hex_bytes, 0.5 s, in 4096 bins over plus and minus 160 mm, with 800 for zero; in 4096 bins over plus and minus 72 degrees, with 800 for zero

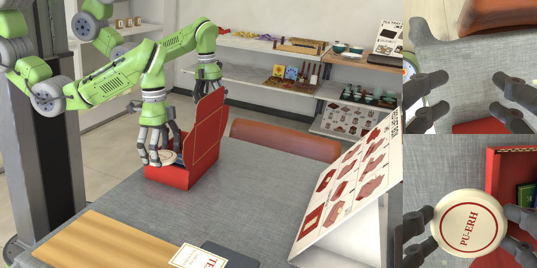R -76 441 807, 14 99 -8, 44 1 90, 68, tips 19 -43 146, 18 41 146, -18 40 146, -18 -43 147. L 61 424 1171, 16 98 -7, 81 -17 -56, 44, tips 18 30 147, 18 -30 147, -18 -30 147, -18 30 147. Base. Camera 551, 3 42 91, 100 -6 0

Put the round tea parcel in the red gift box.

7FAD408418058487F59378008008008008008008008008008008008008057FF801800800800A47800800800800800800800800800800800800800800800
